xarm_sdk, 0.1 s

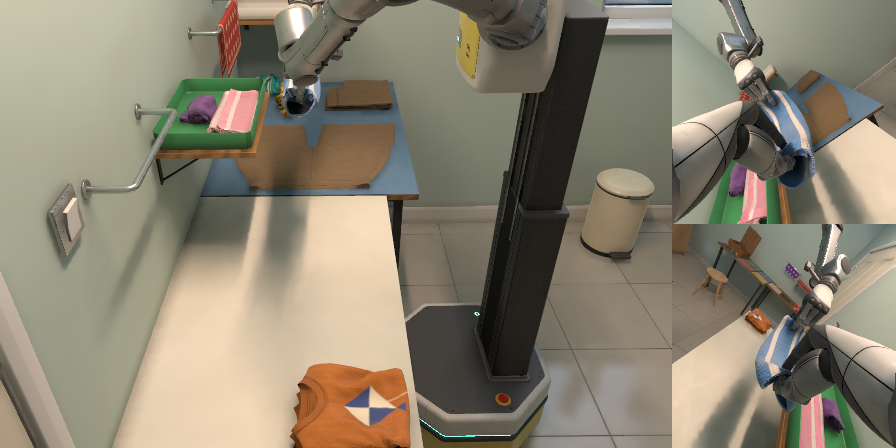R 525 -91 465, 10 17 -98, 0 99 17, 0, tips 17 39 134, 17 61 135, 7 49 68, -11 47 60. L 525 106 464, 10 -17 -98, -1 99 -17, 0, tips 17 -39 134, 17 -63 135, 7 -49 68, -11 -47 61. Base. Camera 456 1394 984, -1 -82 -57, -100 1 -1
right.set_servo_cartesian([525.5, -90.8, 464.8, 170.1, 5.7, 179.1])
right.set_gripper_position(0)
right.move_thumb(16.7, 39.4, 133.8)
right.move_index(17.3, 61.2, 134.7)
right.move_middle(7.3, 49.1, 67.7)
right.move_ring(-10.9, 47.0, 60.2)
left.set_servo_cartesian([525.0, 106.1, 464.1, -170.3, 5.8, -178.7])
left.set_gripper_position(1)
left.move_thumb(16.8, -39.5, 133.8)
left.move_index(17.3, -62.9, 135.1)
left.move_middle(7.2, -48.7, 68.1)
left.move_ring(-11.2, -46.7, 61.3)
base.move(0.0, 0.0, 0.0)

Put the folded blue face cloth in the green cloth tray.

right.set_servo_cartesian([544.0, -93.3, 468.9, 170.2, 5.7, 179.1])
right.move_thumb(17.9, 55.3, 128.4)
right.move_index(19.4, 46.2, 128.9)
right.move_middle(7.3, 49.2, 67.8)
right.move_ring(-10.9, 47.1, 60.2)
left.set_servo_cartesian([543.5, 102.7, 468.1, -170.3, 5.8, -178.7])
left.set_gripper_position(0)
left.move_thumb(17.7, -46.1, 131.8)
left.move_index(18.2, -57.3, 132.8)
left.move_middle(7.1, -48.0, 68.1)
left.move_ring(-11.2, -46.6, 61.3)
base.move(0.0, -0.1, 0.0)
